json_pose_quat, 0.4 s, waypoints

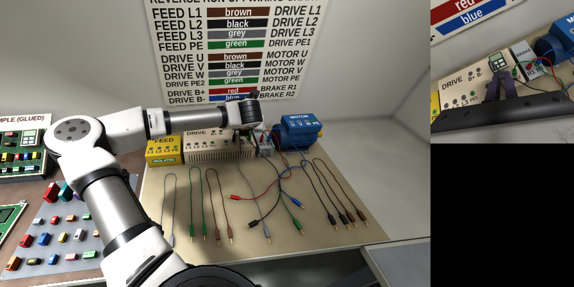R 795 -167 168, 67 -16 -72, -23 -97 0, 11. Base. Head -6 43. Camera 252 -8 608, 72 -7 -69, -10 -100 0
{"arm": {"position": [0.795, -0.167, 0.168], "rotation": [0.044, 0.921, -0.108, 0.370], "gripper": 0.011}, "base": [0.000, 0.000, 0.000], "head": [-0.099, 0.759]}

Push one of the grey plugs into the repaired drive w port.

{"arm": {"position": [0.790, -0.167, 0.124], "rotation": [0.043, 0.922, -0.109, 0.369], "gripper": 0.000}}
